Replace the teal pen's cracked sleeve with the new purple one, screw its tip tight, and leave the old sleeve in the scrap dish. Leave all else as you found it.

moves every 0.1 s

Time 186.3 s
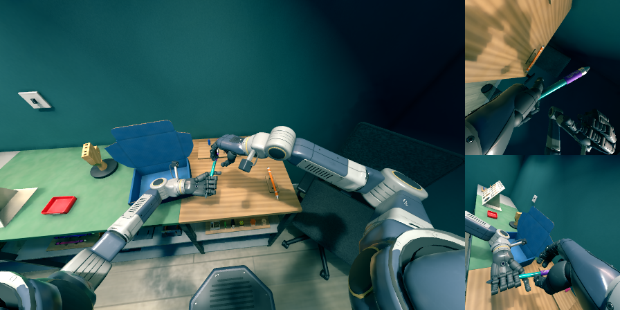C548 R490606339462592508429466562021t515529624i524565626m507565625r490540565l478539559e600589295 L486623332575436483434430473000t553400578i523452559m505455555r488457554l471456558e407620259 E495548

R500491507484517512500 L486509504519498513500
R501492507484517511500 L486508504520497513500i500500498m500499498r500499499
R501492506484517511500 L486508503520497514500
R500492506484518511500 L486508503520497514500r500499499e490493499
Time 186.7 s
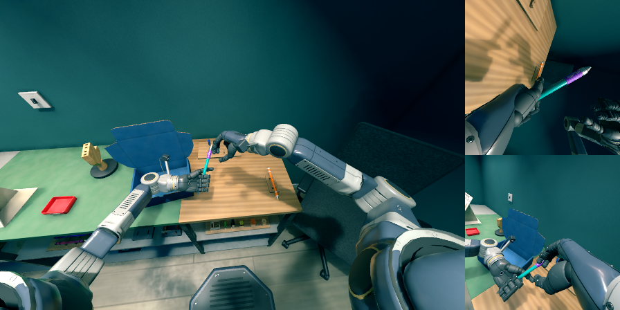C548 R489602342447584497455474585021t515529624i524565626m507565625r490540566l478539559e597595293 L480628334587460470450430449000t554400578i523453558m505456554r488458554l471456558e403618259 E495548

R499493506484518511500 L486508503520498513500e490493499
R499494505484518510500 L486508503520498513500i500499498r500499499
R499496504483519508500e490504505 L487508503519497513500
R497498502483519506500 L487507503519497513500
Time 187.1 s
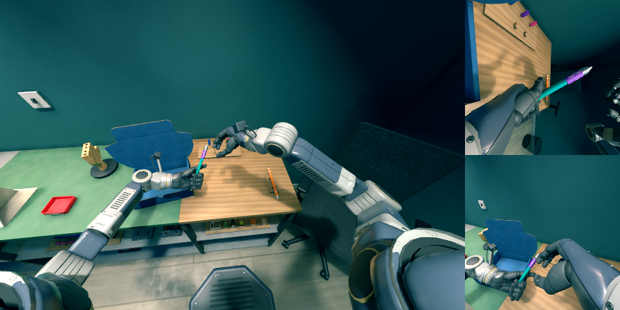C548 R489599345434575494480490597021t515529624i524565626m507565625r490540566l478539559e593599294 L475632335593485466464439430000t554400578i523453558m505456553r488458553l471456558e400615257 E495548

R496501501483519503500 L487508503520498513500r500499499
R494503500482519501500 L487508502520498513500
R493505499481519499500 L488508502520497513500e496500488
R493506499481519498500 L488508502520497513500r500499499
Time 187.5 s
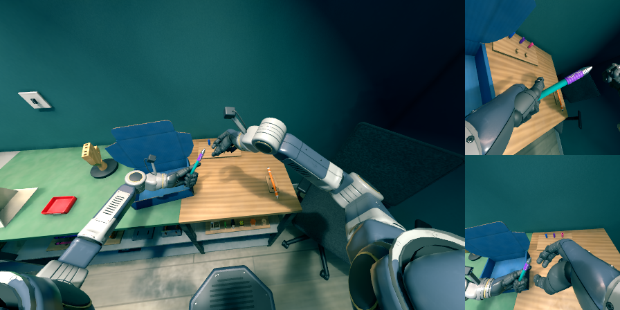C548 R486601346429570494513521597021t515529624i524565626m507565625r490540566l478539559e584598301 L469638337594517470478461411000t554400578i523453557m505456553r488458552l471456558e398616252 E495548

R494506499482519498500e478488519 L488508501519497514500i500499498
R494506498482518498500e478488517 L488507501518497513500
R494506498481518498500e476490515 L490506501517498511500r500499499
R493506498481519498500e475492513 L493506500514499509500
